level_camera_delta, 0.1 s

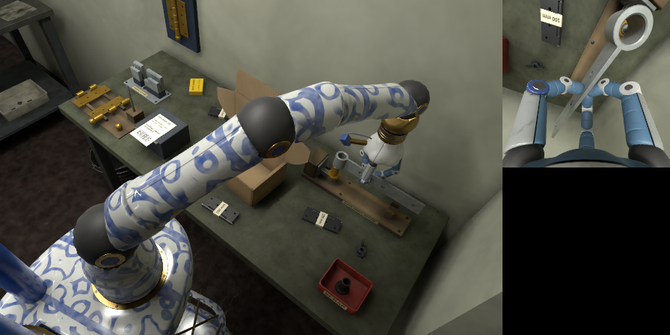R 328 681 527, 1 100 0, 66 0 75, 1, tips 0 -12 133, 6 5 132, -5 5 132. Base. Camera 810, 3 78 63, 100 -4 0

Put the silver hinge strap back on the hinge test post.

R505500520500497500506t500516487i481488480m518488479 B500500500
